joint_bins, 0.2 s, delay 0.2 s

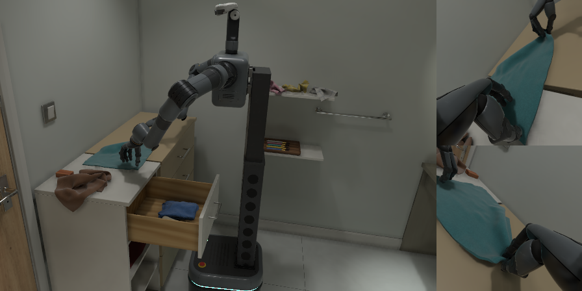R joints 51 53 -99 111 -5 -54 103, 497 -69 988, 13 4 -99, 96 22 14, 2, tips 16 32 125, 24 50 125, 6 51 126, -13 47 121. L joints 50 79 -100 104 -4 -5 80, 500 252 985, 3 -2 -100, -79 61 -4, 52, tips 17 -12 123, 27 -81 125, 6 -81 124, -16 -81 121. Torso joints 885. Base. Camera -30 1776 1735, 6 -92 -38, -99 -9 5

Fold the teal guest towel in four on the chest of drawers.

128 128 128 128 128 128 128 0 128 128 128 128 128 128 128 128 128 128 128 128 125 126 131 125 127 128 127 138 128 128 128 128 128 128 128 128 128 128 128 128 128 128 128 128
